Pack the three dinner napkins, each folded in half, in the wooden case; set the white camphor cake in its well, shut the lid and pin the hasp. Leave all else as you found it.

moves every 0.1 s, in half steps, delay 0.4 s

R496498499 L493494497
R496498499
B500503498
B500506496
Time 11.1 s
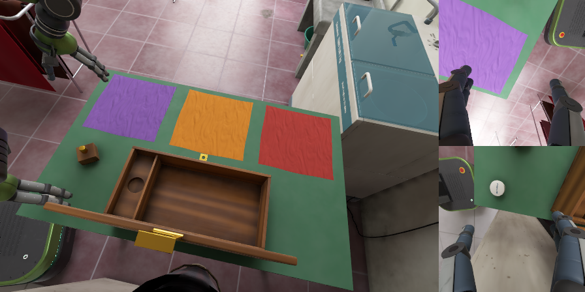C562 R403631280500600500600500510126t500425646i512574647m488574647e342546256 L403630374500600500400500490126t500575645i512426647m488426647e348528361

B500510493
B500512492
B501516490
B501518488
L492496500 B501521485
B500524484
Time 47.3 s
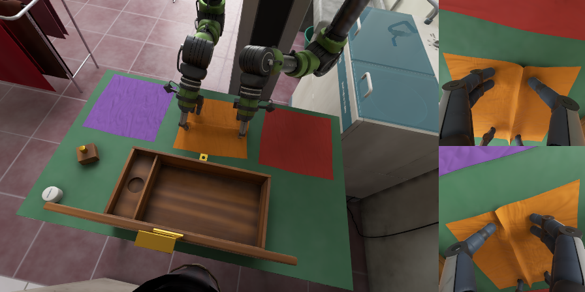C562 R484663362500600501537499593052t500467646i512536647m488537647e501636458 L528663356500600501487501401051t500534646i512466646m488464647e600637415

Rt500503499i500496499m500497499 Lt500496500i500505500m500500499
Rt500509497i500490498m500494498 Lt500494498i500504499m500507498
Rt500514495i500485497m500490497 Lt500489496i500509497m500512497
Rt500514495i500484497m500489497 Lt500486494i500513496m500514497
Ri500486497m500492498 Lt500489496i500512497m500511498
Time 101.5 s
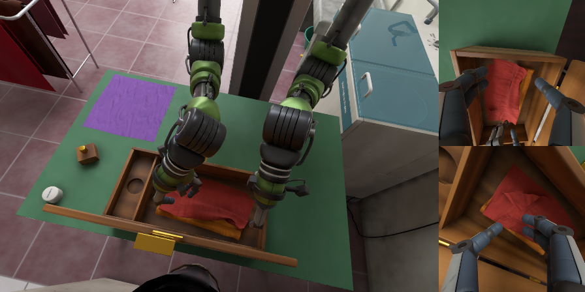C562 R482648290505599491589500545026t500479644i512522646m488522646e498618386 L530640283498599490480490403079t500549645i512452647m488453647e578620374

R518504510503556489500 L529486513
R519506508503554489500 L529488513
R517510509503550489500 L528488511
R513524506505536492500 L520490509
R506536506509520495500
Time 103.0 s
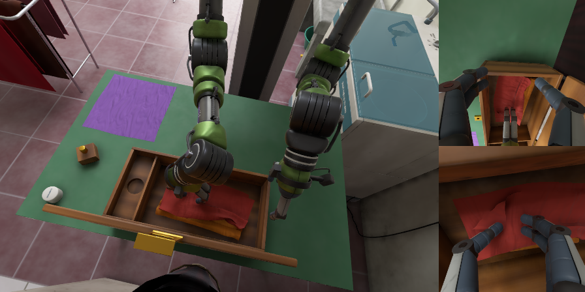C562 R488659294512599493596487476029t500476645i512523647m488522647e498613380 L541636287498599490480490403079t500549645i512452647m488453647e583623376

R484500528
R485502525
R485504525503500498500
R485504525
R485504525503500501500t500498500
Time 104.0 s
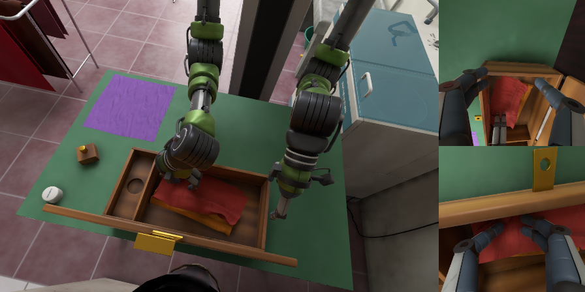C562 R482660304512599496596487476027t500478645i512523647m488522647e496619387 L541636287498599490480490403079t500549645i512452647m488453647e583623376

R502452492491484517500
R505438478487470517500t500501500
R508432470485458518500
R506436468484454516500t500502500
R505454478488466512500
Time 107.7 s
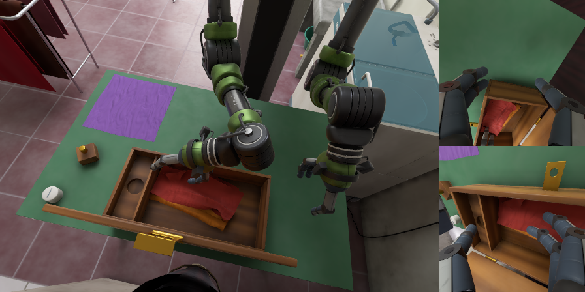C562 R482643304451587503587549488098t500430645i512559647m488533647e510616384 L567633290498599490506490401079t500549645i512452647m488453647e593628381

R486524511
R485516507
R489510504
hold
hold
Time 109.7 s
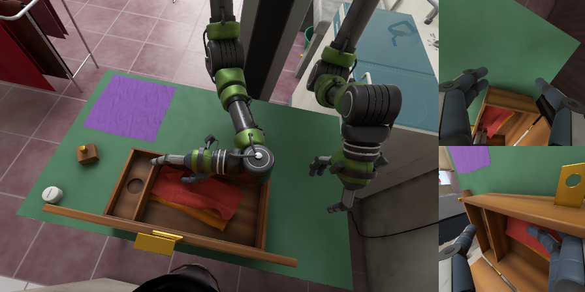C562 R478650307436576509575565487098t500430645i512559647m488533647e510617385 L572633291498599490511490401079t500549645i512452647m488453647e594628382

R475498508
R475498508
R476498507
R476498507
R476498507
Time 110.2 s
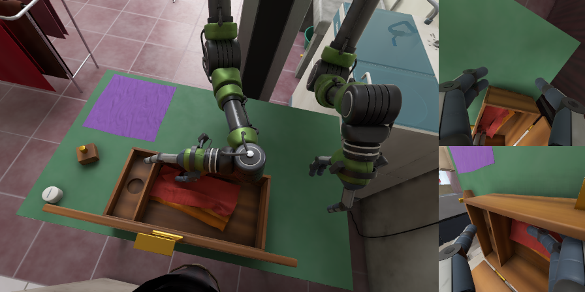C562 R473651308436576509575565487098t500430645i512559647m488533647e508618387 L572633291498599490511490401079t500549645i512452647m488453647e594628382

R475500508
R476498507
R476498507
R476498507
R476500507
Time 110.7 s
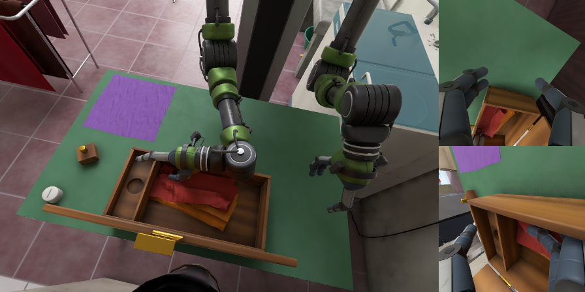C562 R467651310436576509575565487098t500430645i512559647m488533647e505620389 L572633291498599490511490401079t500549645i512452647m488453647e594628382

R478500506
hold
hold
hold
R499498503
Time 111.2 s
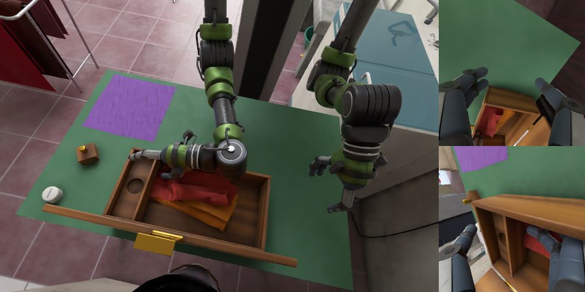C562 R463651311436576509575565487098t500430645i512559647m488533647e504620390 L572633291498599490511490401079t500549645i512452647m488453647e594628382

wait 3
R499494503 L483500491500504500500
R501488502 L464502482500506500500
R501484502 L443504471500510500500
R500480500 L434506467499512498500
R499480503 L429504463499512498500
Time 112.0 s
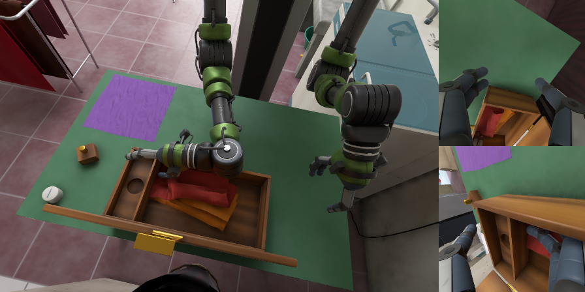C562 R461651311436576509575565487098t500430645i512559647m488533647e503621390 L571633290498599490510490401079t500549645i512452647m488453647e594628381

R499478503 L429504463499514498500
R499478503 L429504463500514500500
R499480503 L430504465500514500500
R501480502 L434504467498512501500
R501482502 L443504471497510499500
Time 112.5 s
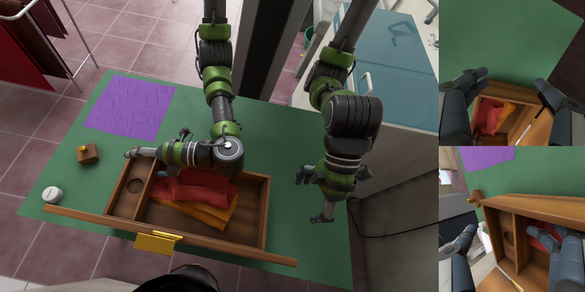C562 R461647311436576509575565487098t500430645i512559647m488533647e503621390 L558634283498599490502490401079t500549645i512452647m488453647e588624375

L461502482
hold
hold
L501498502
hold
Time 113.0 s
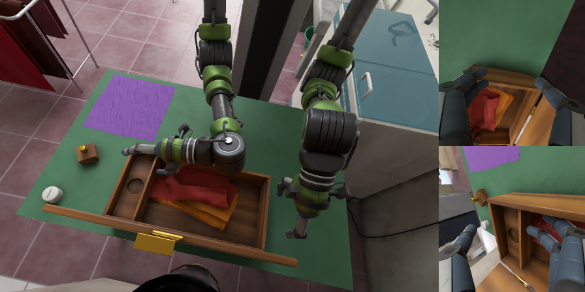C562 R461644311436576509575565487098t500430645i512559647m488533647e503621390 L545636276498599490494490401079t500549645i512452647m488453647e582619370

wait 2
R496480498497498488500t500504500i500496500m500505500 Lt500496500i500504500m500504500
R493462492497496476500t500512500i500488500 L499498503t500495500i500510500m500505500
R495448484496488463500t500512500i500488500m500505500 L494498506500502500500t500495500i500505500m500505500
R501452478498478457500t500511500i500488500 L486498508t500495500i500505500m500505500
R514466473500460453500t500511500i500488500 L476498514500504500500t500495500i500503500m500505500
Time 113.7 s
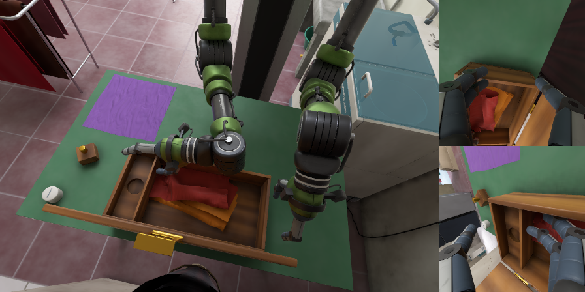C562 R461643311436576509575565487098t500430645i512559647m488533647e503621390 L545636276498599489494489401079t500549645i512452647m488453647e582619369

R525480471501446455500t500511500i500495500 L469498519500506500500t500498500i500502500m500502500
R536494471502434457500t500511500i500495500 L462498523500506500500t500493499i500506499m500505499
R541500471503430458500t500511500i500497500 L458498523500506500500t500497500i500502500m500502500
R541506471504426460500t500502500i500496500m500497500 L454500525500506500500t500491499i500507499m500507499
R536508471504424465500t500502500i500498500m500500499 L452502524502506499500t500502500i500499500m500500501
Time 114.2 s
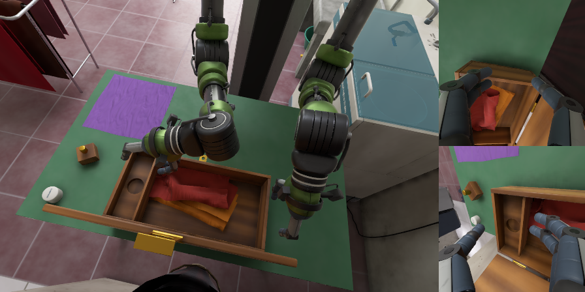C562 R461636307456590502589544495078t500446646i512544647m488538647e500620388 L543636277498599489493489401065t500542645i512460647m488459647e581619370

R531510474505422474500t500503500i500498500m500498500 L445508526502506499500
R524512478506420483500t500510499i500494499m500494499 L438510525502506499500
R517514482508420493500t500502500i500499500m500499500 L430516528502506499500m500499500
R512516486507420500500t500501500i500502500m500503500 L429518529503506498500
R510516489505426504500t500498500 L435518527
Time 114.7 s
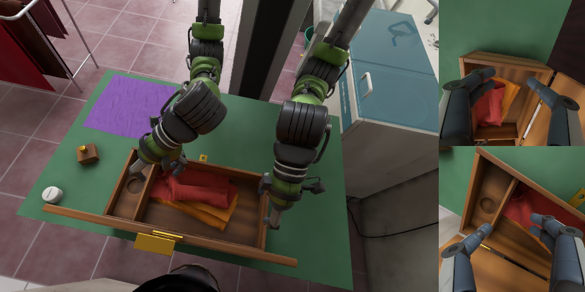C562 R471637300489599490587514548063t500457646i512538647m488537646e496622391 L533636282498599490488490401054t500536645i512465646m488464646e577618372

R508514490502438503500i500502500 L443514522504504500500
R506508494501460502500m500501500 L464508514
R503502498 L484504508
hold
R501498502498498501500
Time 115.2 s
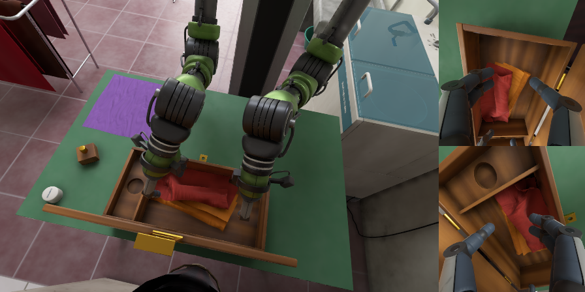C562 R474640296498600493548507588059t500461646i512538646m488537646e493623393 L519639287499600492484492402059t500539645i512463646m488462647e571617373

hold
R501498502
hold
hold
hold
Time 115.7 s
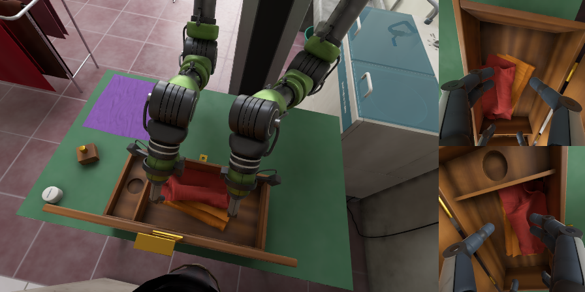C562 R474641295498600493536507593060t500461645i512538646m488538646e492623394 L515640288499600493483493402059t500539645i512463646m488462647e570616373

L504498502
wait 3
R507510503503500501500 L490512503502502499500t500496501i500503501m500504500
R509524504506498499500t500505500i500497500m500497500 L479524508503502498500t500496500i500503500m500503499
R515538505508498498500t500502500i500498500m500498500 L465538512506504499500t500497500m500503500
R515544505508496498500t500506500i500495500m500495500 L460542515506504499500t500495499i500504499m500504499
R515546505508498498500t500499500i500499500m500499500 L457544514507504500500t500490498i500508499m500508499
R515544505508498498500t500499500 L462544514506504499500t500500501i500500501m500500501
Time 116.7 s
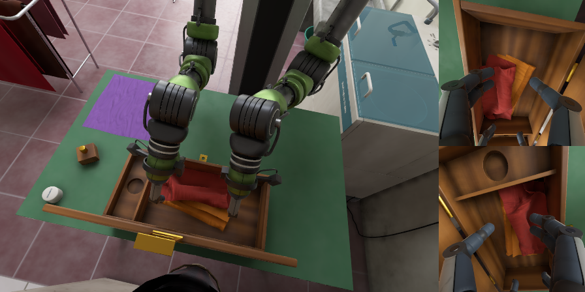C562 R475642295498600493535507593059t500461645i512538646m488538646e493623394 L515641288499600494482494402057t500538645i512464647m488464647e569616373

R510540505 L474540511t500503501i500498501m500498501
R507534503503498498500 L485536507503502501500
R504530502 L495532503
R503528501 L499528503
R501526502 L501526502
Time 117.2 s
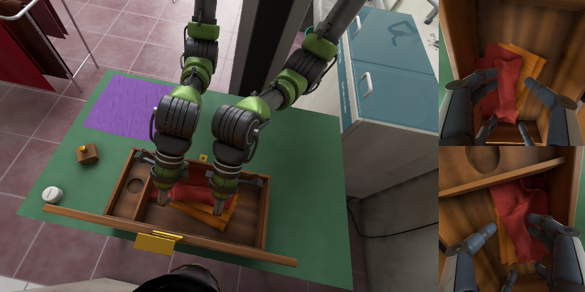C562 R477651296500600499534501594054t500464645i512535646m488535646e493624395 L506651291500600499480499402046t500531645i512468647m488469647e565614373

R501520502 L501522502
R501512502 L501514502
hold
hold
hold
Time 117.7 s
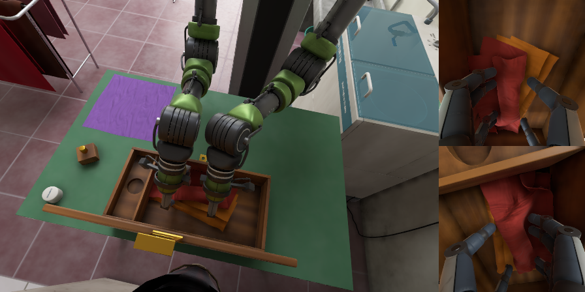C562 R478658296500600500533500594054t500464645i512535646m488535646e493624396 L505657291500600500479500402051t500535645i512466647m488467647e566614373

Rt500504500i500496500m500496500 Lt500496500i500505500m500505500
Rt500512500i500488500m500488500 Lt500488500i500513500m500512500
Rt500512500 Lt500488500m500512500
Rt500512500i500488500m500488500 Lt500488500i500512500m500512500
Rt500502500i500498500m500498500 Lt500497499i500503499m500503499
Rt500508498i500494499m500494499 Lt500491497i500507498m500507498
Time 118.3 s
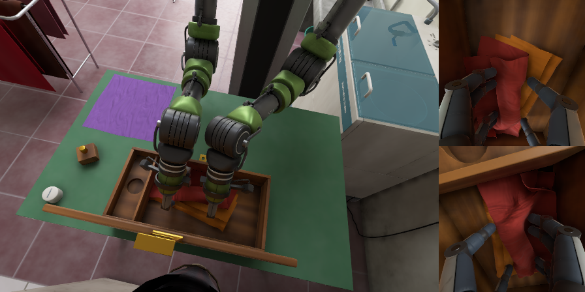C562 R478659296500600500533500594053t500464645i512535646m488535646e493624396 L505659292500600500479500402050t500534646i512467647m488467647e566614373

Rt500514495i500489497m500490497 Lt500486495i500511496m500511496
Rt500516494i500488496m500488496 Lt500485495i500512496m500512496
Rt500511496i500490497m500490497
Rt500506499i500494499m500493499 Lt500496499i500505499m500505499
Rt500504500i500496500 Lt500501501i500501501m500501501
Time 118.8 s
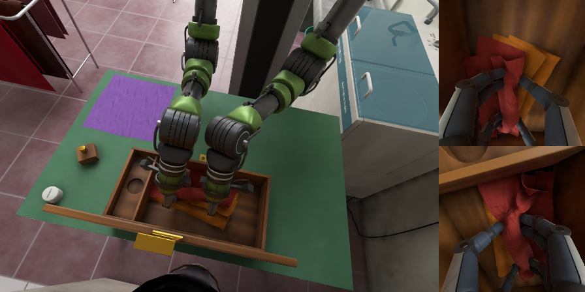C562 R478659296500600500533500594024t500480645i512521646m488521646e493624396 L505659292500600500479500402018t500518644i512482646m488482646e566614373

Rt500502500 Lt500504503i500498502m500498502
Rt500500501i500499501m500499501 Lt500505503i500497502m500497502
Rt500498502i500501501m500501501 Lm500497502
Rt500497502i500502501m500502501 Lt500503502
Rt500497502i500501501 Li500498501
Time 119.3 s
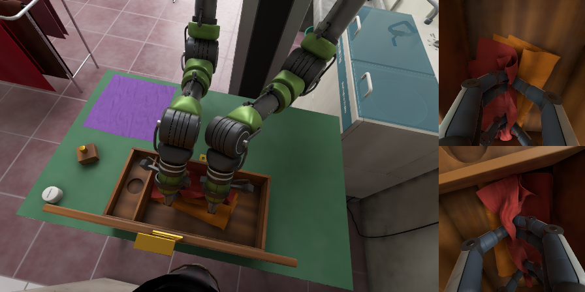C562 R478659296500600500533500594000t500493641i512509644m488509643e493624396 L505659292500600500479500402000t500507641i512492643m488492643e566614373

Ri500501501m500501501 Lt500498502i500506499m500507499
Rt500498501i500501501m500502501 Lt500494500
Rt500498501i500501501
Rm500501501
Rt500498501i500501501m500501501
Ri500501500
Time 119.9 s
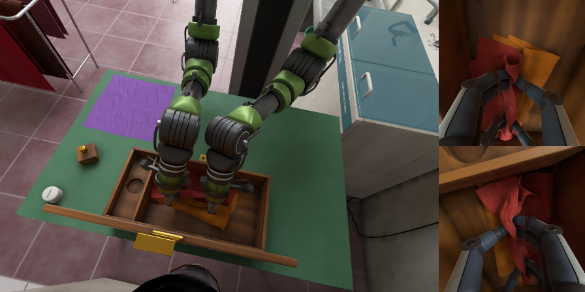C562 R478659296500600500533500594004t500490644i512511645m488511645e493624396 L505659292500600500479500402002t500511645i512492645m488492645e566614373

Rt500496501i500503500m500502500
Rt500495500i500505500m500504500
Rt500495500
Rt500497500
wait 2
Rt500507500i500493499m500493499
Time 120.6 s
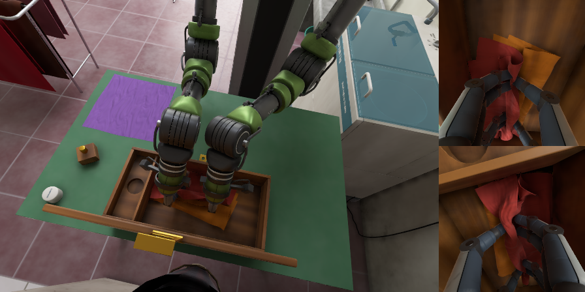C562 R478659296500600500533500594012t500485645i512514646m488514646e493624396 L505659292500600500479500402000t500508645i512494645m488495645e566614373

hold
Rt500508499i500493499m500493499
Rt500507499i500493499m500493499
Ri500494499m500494499
Ri500495499
hold
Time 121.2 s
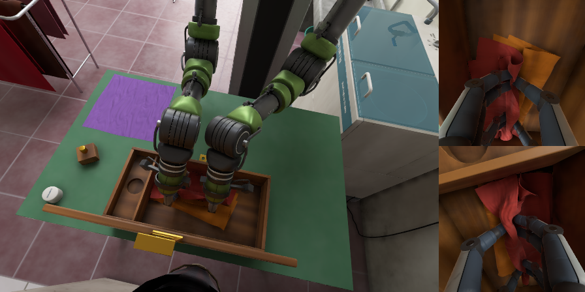C562 R478659296500600500533500594005t500489645i512511646m488510645e493624396 L505659292500600500479500402000t500508645i512494645m488495645e566614373

hold
hold
R502492503 L503492501
R502484503498500501500 L504482500
R509470504498498501500 L508470498
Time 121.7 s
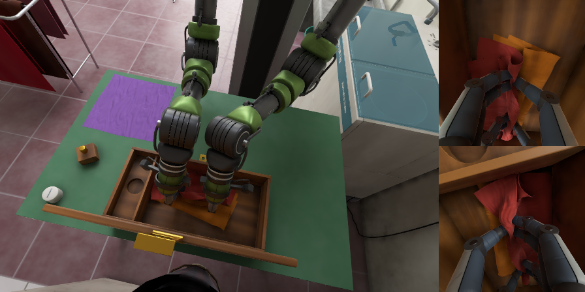C562 R478659296500600500533500594000t500491645i512507645m488507645e493624396 L505659292500600500479500402000t500508645i512494645m488495645e566614373

R515462502 L515460498
R523454500500496500500 L522454498
R527450498500496500500 L527450498
R529450499500494500500 L529452499
R527456498 L525456499
R519470500 L519470500
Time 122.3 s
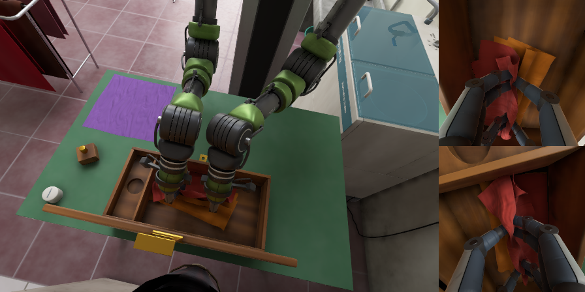C562 R479654296500600500532500595000t500491645i512506645m488506645e494624396 L506654291500600499479499402000t500508645i512494644m488495645e566614373

hold
hold
hold
hold
hold
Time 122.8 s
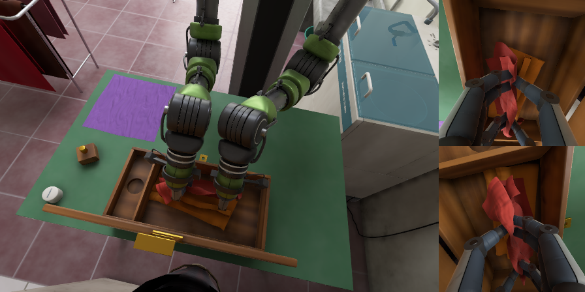C562 R484646296500600500530500596000t500491645i512506645m488506645e495623393 L511646290499600499479499402000t500508645i512494644m488495645e568615372

hold
hold
hold
hold
hold
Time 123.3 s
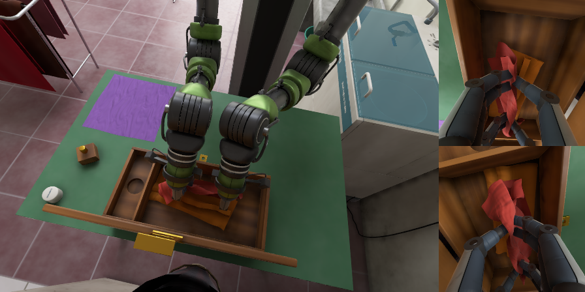C562 R484646296500600500530500596000t500491645i512506645m488506645e495623393 L511645290500600500479500402000t500508645i512494644m488495645e568614372

hold
hold
R503484505 L503484505
R506470510498500501500 L506470510
R510456513 L508456514497500499500
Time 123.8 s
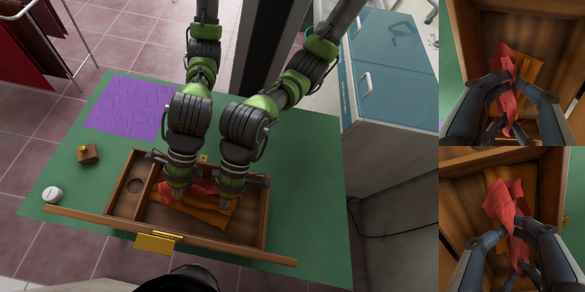C562 R484646296500600500530500596000t500491645i512506645m488506645e495623393 L511646290500600500479500402000t500508645i512494644m488495645e568614372

R512448516497500502500 L512448516
R512444516 L512444516496500500500
R510444517497500502500 L512444516
R510448517 L510448517
R509454515497502499500 L508456514498500501500
R506468510 L506470510
